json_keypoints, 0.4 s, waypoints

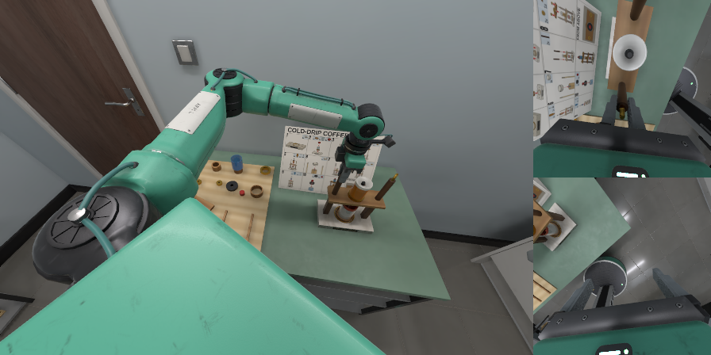R 487 -312 1148, 0 0 -100, 0 -100 0, 110. L 598 102 1005, 0 -1 -100, -87 -50 1, 19. Base. Head 38 49. Camera 117 47 1475, 51 41 -76, 62 -78 0
{"right": {"points": [487.2, -312.6, 1267.9, 486.9, -247.4, 1148.0, 486.9, -377.4, 1147.8]}, "left": {"points": [598.9, 102.9, 1125.1, 581.6, 92.2, 1005.3, 615.4, 111.8, 1005.0]}, "base": [0.0, 0.0, 0.000], "head": [0.668, 0.854]}

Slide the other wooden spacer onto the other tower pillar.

{"right": {"points": [486.9, -312.6, 1268.0, 486.7, -247.5, 1148.0, 486.7, -377.5, 1147.9]}, "left": {"points": [598.6, 103.4, 1119.4, 583.9, 94.0, 999.6, 612.6, 110.6, 999.3]}, "base": [-0.1, 0.0, 0.000]}
